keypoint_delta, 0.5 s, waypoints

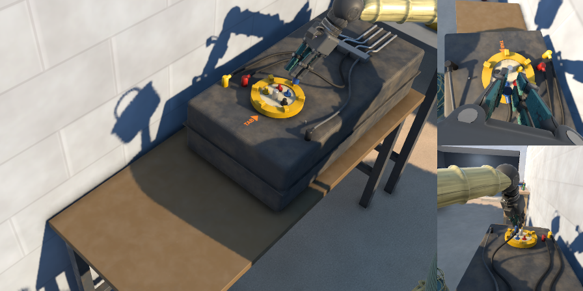R 279 1019 1267, -53 82 -21, -36 0 93, 19. Base. Camera 1349, 4 73 68, 100 -5 0

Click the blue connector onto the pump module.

R482514493493501518507501483 B500500500
